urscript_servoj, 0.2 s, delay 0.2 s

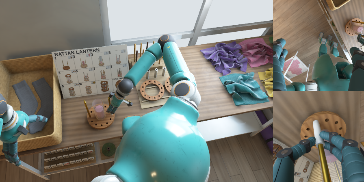R joints 77 63 -82 135 55 -64 -18, 360 -106 95, 26 25 -93, -43 89 12, 7, tips 0 -13 144, 12 10 146, -12 13 146. L joints 129 87 -70 107 -51 115 -15, 327 273 496, 0 -1 -100, 27 -96 1, 126, tips 0 75 145, 12 -74 147, -12 -74 147. Torso joints 470. Base. Camera -57 245 1162, 30 -42 -85, -78 -63 4
servoj([1.3518, 1.1003, -1.4353, 2.3641, 0.9581, -1.1220, -0.3166]) # right
rq_move(240) # right
set_thumb([0.000, -0.013, 0.144]) # right
set_index([0.012, 0.010, 0.146]) # right
set_middle([-0.012, 0.013, 0.146]) # right
servoj([2.2446, 1.5218, -1.2227, 1.8733, -0.8838, 2.0057, -0.2698]) # left
rq_move(0) # left
set_thumb([0.000, 0.075, 0.145]) # left
set_index([0.012, -0.074, 0.147]) # left
set_middle([-0.012, -0.074, 0.147]) # left
set_torso([0.470])
set_base([0.000, 0.000, 0.0000])

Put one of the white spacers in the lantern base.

servoj([1.3510, 1.0994, -1.4354, 2.3638, 0.9558, -1.1223, -0.3157]) # right
rq_move(233) # right
set_thumb([0.000, -0.015, 0.145]) # right
set_index([0.012, 0.012, 0.146]) # right
set_middle([-0.012, 0.015, 0.146]) # right
servoj([2.2439, 1.5218, -1.2231, 1.8729, -0.8842, 2.0055, -0.2706]) # left
set_base([0.000, 0.000, 0.0001])
